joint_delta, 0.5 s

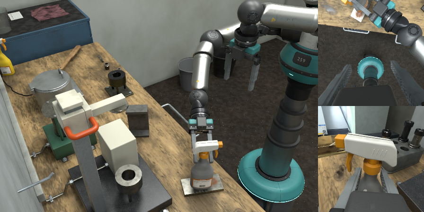R joints 85 28 -111 64 18 9 74, 657 -16 150, 66 67 -35, 72 -70 1, 38. L joints 124 -4 -110 46 129 -98 47, 462 -46 343, 0 0 -100, 0 -100 0, 80. Torso joints 281. Camera 1187 354 902, -53 -56 -64, -72 70 -3

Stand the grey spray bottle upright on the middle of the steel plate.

R500610517633486474470540 L500500500501500500500500
